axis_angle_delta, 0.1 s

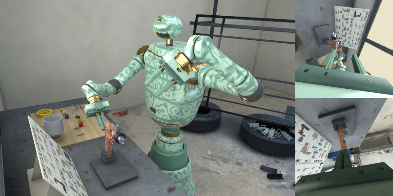R 535 157 177, 2 77 -63, -100 2 0, 3. L 439 401 435, 62 -35 -71, 70 -18 70, 52. Base. Camera 887 1039 708, -51 -77 -37, -84 54 4

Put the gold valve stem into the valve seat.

right position: 0.0 1.1 0.1; rotation: -0.87 -0.33 0.38 0.2; gripper: 0.0
left position: 0.0 0.1 0.0
base: 0.0 0.0 0.0
